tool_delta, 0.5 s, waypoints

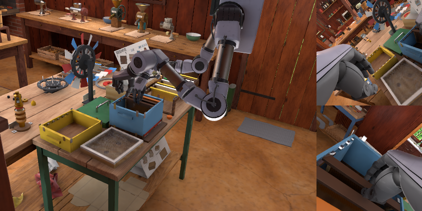R -54 796 1594, -5 100 -8, -44 -10 -89, 16, tips 15 31 124, 22 62 125, 5 62 125, -12 42 56, -28 40 51. L -108 555 1186, -7 100 7, 74 10 -66, 23, tips 15 -28 124, 22 -66 125, 5 -66 125, -11 -40 66, -27 -38 59. Base. Camera 962, 4 46 89, 100 -8 0

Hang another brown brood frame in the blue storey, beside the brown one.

R500499476500500500505t500497500i500502500m500502500r500499502l500499502 L500500500500500500501t500499500i500500500r500499499l500500500 B500500500
